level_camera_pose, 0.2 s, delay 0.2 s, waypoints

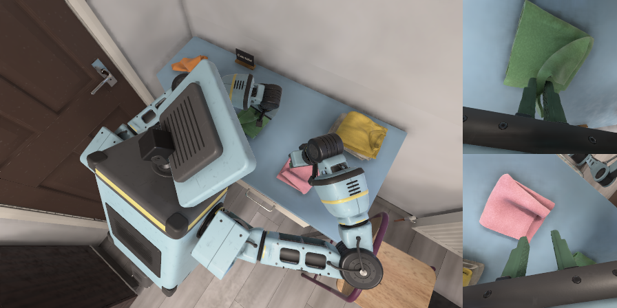R 162 773 273, -17 98 13, -98 -15 -16, 34. L 36 852 549, -19 94 29, -81 -31 50, 11. Base. Camera 1746, -10 92 38, 99 10 0
R541693318483598513402485484034 L509713387481594529419469550011 B500500500

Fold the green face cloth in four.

L512719384489595530414475545010
